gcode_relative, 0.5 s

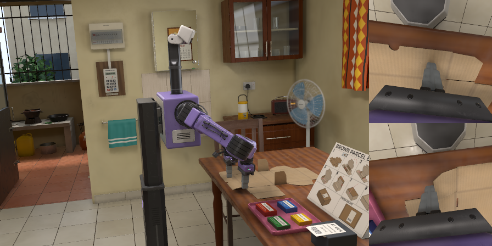R 342 -156 801, -6 7 -100, -7 100 7, 0. L 342 117 770, -4 1 -100, 7 100 1, 0. Base. Camera -240 -1903 1476, 16 97 -18, 98 -17 -6

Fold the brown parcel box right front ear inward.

T1 G91 G1 X0.2 Y44.6 Z19.1 A17.5 B1.0 C0.0 S0.0
M100 (base) 0.2 0.0 0.1
